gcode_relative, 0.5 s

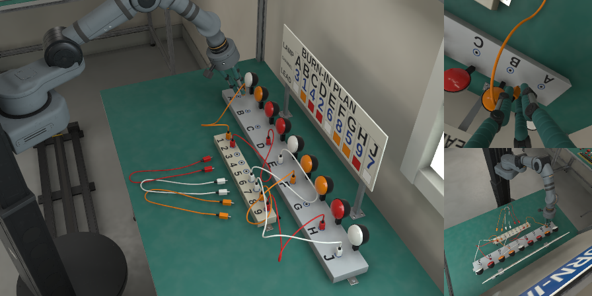R 720 -239 912, 32 -18 -93, -66 67 -35, 17. Base. Camera -314 -1213 1945, 51 53 -68, 71 -70 -2

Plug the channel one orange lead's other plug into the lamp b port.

G91 G1 X-5.0 Y-25.9 Z-31.0 A-4.3 B0.4 C3.9 S7.8
